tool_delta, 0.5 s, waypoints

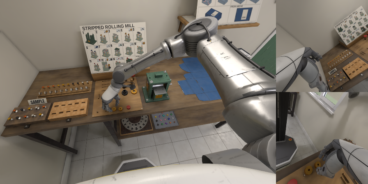R -146 557 329, 1 100 -1, -76 0 -65, 29, tips 15 28 134, 25 73 136, 7 73 135, -11 44 71. L -567 153 219, 0 100 0, 16 0 -99, 104, tips 9 10 133, 25 -112 135, 6 -113 135, -11 -113 131. Base. Head -9 51. Camera 599, 0 78 62, 100 0 0

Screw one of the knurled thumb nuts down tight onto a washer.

R499499510500500500502t500499500i500502500m500502500r500500501 L500500500500500500500 B500500500 E502499
